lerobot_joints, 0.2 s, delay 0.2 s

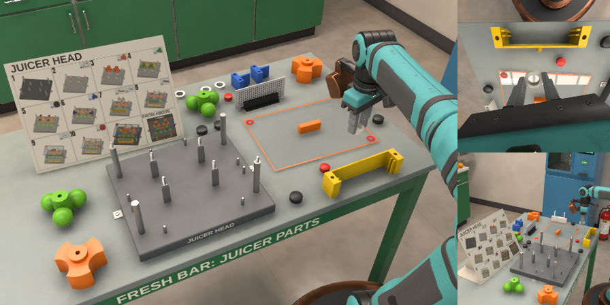R joints 22 -21 120 -1 81 -32, 408 -142 129, 0 -1 -100, -18 98 -1, 32. Base. Camera -253 559 884, 66 -32 -68, -45 -89 -1
{"j1.pos": 22.0, "j2.pos": -21.4, "j3.pos": 119.9, "j4.pos": -0.5, "j5.pos": 81.4, "j6.pos": -32.3, "grip.pos": 30, "forward.pos": 0.0, "left.pos": 0.0, "turn_left.pos": 0.0}

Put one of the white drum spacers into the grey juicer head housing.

{"j1.pos": 4.2, "j2.pos": -22.1, "j3.pos": 117.8, "j4.pos": -0.2, "j5.pos": 84.4, "j6.pos": -22.4, "grip.pos": 19, "forward.pos": 0.0, "left.pos": 0.0, "turn_left.pos": 0.0}
